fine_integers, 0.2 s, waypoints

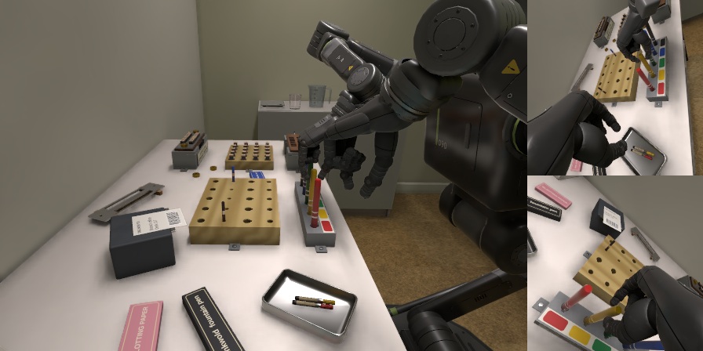R 410 6 141, 0 -1 -100, 100 4 0, 8, tips 14 31 124, 15 64 126, 7 43 68, -10 41 61, -22 40 55. L 388 244 223, 0 0 -100, -58 81 0, 6, tips 15 -32 124, 16 -62 125, 6 -44 74, -10 -40 66, -21 -39 59. Base. Camera 522 641 402, 1 -92 -39, -100 -1 1
40976,637,14081,21733,22639,-94,759,1442,3073,12408,1548,6384,12585,682,4280,6793,-978,4108,6091,-2172,4013,5492,38767,24379,22283,9581,-29912,71,572,1487,-3212,12433,1561,-6166,12539,650,-4402,7393,-982,-4014,6571,-2098,-3890,5935,0,0,0

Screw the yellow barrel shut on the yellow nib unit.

41005,615,14090,15676,27209,-26,810,1378,3030,12415,1540,6338,12575,628,4344,7147,-983,4069,6318,-2139,4004,5631,38750,24410,22254,9582,-29907,66,581,1481,-3196,12436,1529,-6219,12579,647,-4398,7398,-987,-4028,6575,-2062,-3892,5938,-7,-15,1
